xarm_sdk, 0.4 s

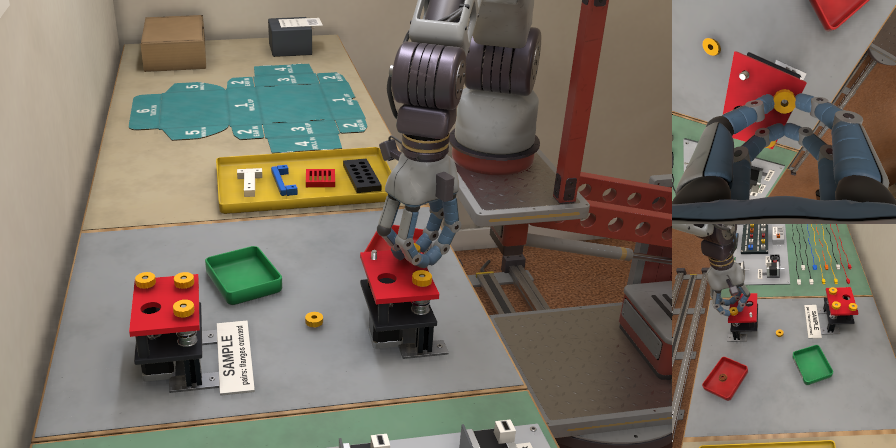R 580 481 921, 0 -1 -100, -91 -41 0, 19, tips 19 -17 146, 18 19 147, -18 6 143, -18 -6 143. Camera 839 1392 1502, -14 -86 -50, -99 16 0
arm.set_servo_cartesian([580.2, 481.4, 921.2, 179.8, -0.3, -66.1])
arm.set_gripper_position(131)
arm.move_thumb(18.6, -16.6, 146.4)
arm.move_index(18.4, 18.8, 146.6)
arm.move_middle(-18.4, 5.5, 142.9)
arm.move_ring(-18.4, -5.9, 142.6)

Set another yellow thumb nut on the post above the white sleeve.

arm.set_servo_cartesian([584.2, 481.8, 921.3, 179.8, -0.3, -79.6])
arm.set_gripper_position(33)
arm.move_thumb(18.6, -2.3, 140.6)
arm.move_index(18.4, -3.0, 137.7)
arm.move_middle(-18.4, -4.3, 138.3)
arm.move_ring(-18.4, 3.1, 138.4)
